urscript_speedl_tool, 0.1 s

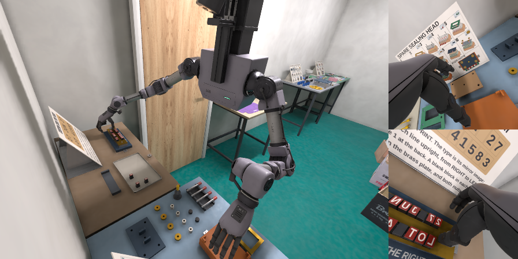R -581 735 1156, 1 100 0, -82 0 -57, 59, tips 18 5 124, 23 80 125, 5 79 125, -11 40 66, -27 38 59. L 149 596 344, 0 100 0, 69 0 73, 96, tips 15 12 123, 26 -105 124, 5 -106 125, -16 -106 122, -40 -102 103. Base. Camera 795, 4 51 86, 100 -8 0

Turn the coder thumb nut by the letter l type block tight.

speedl(in_tool([-0.048, 0.022, 0.003, 0.00, 0.00, 0.00]), a=5) # right
rq_move(125) # right
set_thumb([-0.007, 0.017, 0.000]) # right
set_index([0.000, 0.000, 0.000]) # right
set_middle([0.000, 0.000, 0.000]) # right
set_ring([0.000, 0.000, 0.000]) # right
set_little([0.000, 0.000, 0.000]) # right
speedl(in_tool([0.000, 0.000, 0.000, 0.00, 0.00, 0.00]), a=5) # left
rq_move(0) # left
set_thumb([0.000, 0.000, 0.000]) # left
set_index([0.000, 0.000, 0.000]) # left
set_middle([0.000, 0.000, 0.000]) # left
set_ring([0.000, 0.000, 0.000]) # left
set_little([0.000, 0.000, 0.000]) # left
set_base([-0.001, 0.003, 0.01])
